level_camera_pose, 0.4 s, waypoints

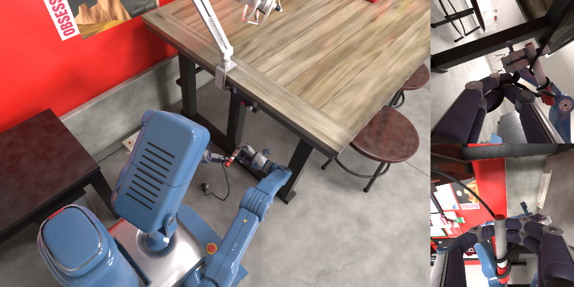R 140 1083 751, -82 -2 58, -2 100 0, 11, tips 0 -17 131, 12 11 130, -12 11 130. L 104 1161 740, 95 -16 -28, -25 -92 -31, 0, tips 0 -15 136, 12 8 140, -12 13 139. Camera 1491, 3 81 58, 100 -3 0
R535771438418498558498600500011t500500500i500500500m500500500 L526790435595484472475408469000t500500500i500500500m500500500

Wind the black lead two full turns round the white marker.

R535771438418498557498600500000t500524483i500482489m500483489 L527791433595484472475408469000t500483485i500517488m500514490
